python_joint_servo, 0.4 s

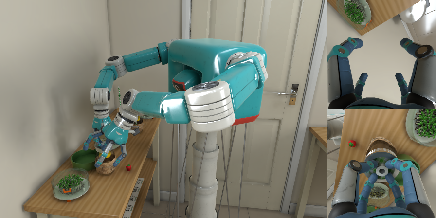R joints 72 31 -80 87 77 -78 121, 459 -93 986, 1 -1 -100, 65 -76 1, 26, tips 0 -20 123, 19 0 123, 0 20 123, -20 0 123. L joints 72 56 -80 117 -133 65 -111, 499 167 1077, 55 -14 -83, -78 28 -56, 93, tips 0 53 123, 52 0 123, 0 -53 123, -53 0 123. Torso joints 609. Base. Camera 564 886 1492, -34 -87 -35, -93 37 0
right.servo_j([1.260, 0.532, -1.403, 1.511, 1.345, -1.359, 2.106])
right.gripper.move(0.026)
right.move_thumb(0.000, -0.020, 0.123)
right.move_index(0.019, 0.000, 0.123)
right.move_middle(0.000, 0.020, 0.123)
right.move_ring(-0.020, 0.000, 0.123)
left.servo_j([1.259, 0.969, -1.405, 2.050, -2.325, 1.135, -1.934])
left.gripper.move(0.093)
left.move_thumb(0.000, 0.053, 0.123)
left.move_index(0.052, 0.000, 0.123)
left.move_middle(0.000, -0.053, 0.123)
left.move_ring(-0.053, 0.000, 0.123)
torso.move(0.609)
base.move(0.000, 0.000, 0.000)

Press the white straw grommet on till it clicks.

right.servo_j([1.270, 0.539, -1.394, 1.522, 1.353, -1.372, 2.110])
right.move_thumb(0.000, -0.019, 0.123)
right.move_ring(-0.019, 0.000, 0.123)
left.gripper.move(0.092)
